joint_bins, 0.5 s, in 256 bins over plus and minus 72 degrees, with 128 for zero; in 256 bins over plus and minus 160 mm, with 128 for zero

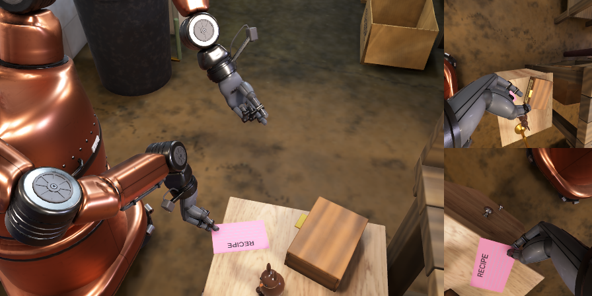R joints 23 105 45 89 40 -68 100, 506 4 560, 87 -12 -47, -47 6 -88, 0, tips 12 30 105, 14 41 105, 5 37 60, -9 34 54. L joints 12 41 11 116 33 -18 92, 572 144 816, 83 -48 -28, 10 -37 92, 11, tips 12 -22 105, 13 -56 105, 5 -36 63, -9 -34 55. Torso joints 19. Camera 704 -479 1394, -23 64 -73, 94 33 0

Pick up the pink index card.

128 117 133 141 136 121 126 0 128 125 129 127 130 129 128 128 124 128 128 126 128 129 128 128 128 128 128 36 128 128 128 128 128 128 128 128 128 128 128 128 128
